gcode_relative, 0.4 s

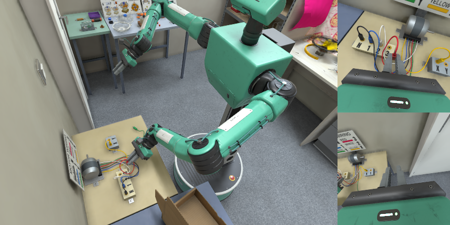R 581 -343 319, 76 -1 -64, -1 -100 1, 16. L 665 70 81, 78 10 -62, 13 -99 0, 10. Base. Camera 750 586 1034, -32 -58 -75, -90 43 5

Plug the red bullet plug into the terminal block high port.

T2 G91 G1 X17.1 Y7.6 Z-1.0 A0.0 B0.0 C0.0 S0.0
